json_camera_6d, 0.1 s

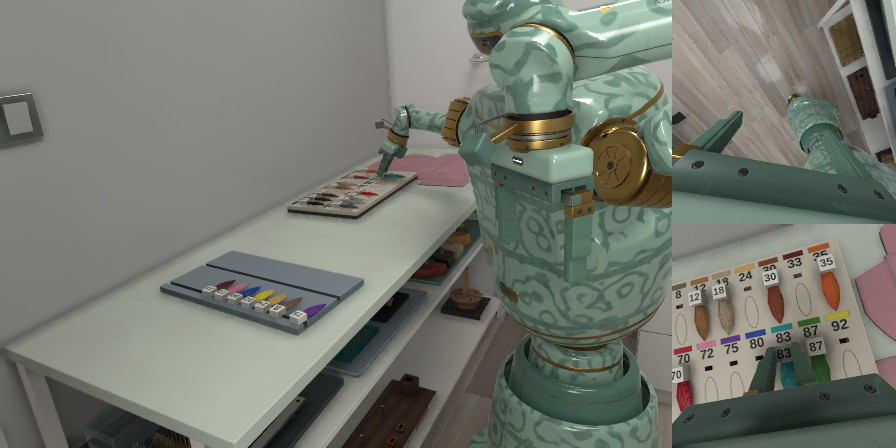R 160 -183 1773, -33 78 54, 51 -33 79, 22. L 226 29 575, 13 93 34, -26 -30 92, 110. Base. Camera 490, -10 -94 -33
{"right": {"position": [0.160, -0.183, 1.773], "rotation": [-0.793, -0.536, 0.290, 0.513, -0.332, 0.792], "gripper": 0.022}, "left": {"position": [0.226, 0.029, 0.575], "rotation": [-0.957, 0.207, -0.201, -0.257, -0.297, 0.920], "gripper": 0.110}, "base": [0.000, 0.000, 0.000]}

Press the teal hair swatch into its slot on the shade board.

{"right": {"position": [0.161, -0.177, 1.776], "rotation": [-0.793, -0.536, 0.290, 0.514, -0.332, 0.791], "gripper": 0.000}, "left": {"position": [0.226, 0.029, 0.575], "rotation": [-0.957, 0.207, -0.201, -0.257, -0.297, 0.920], "gripper": 0.110}, "base": [0.000, 0.000, 0.000]}
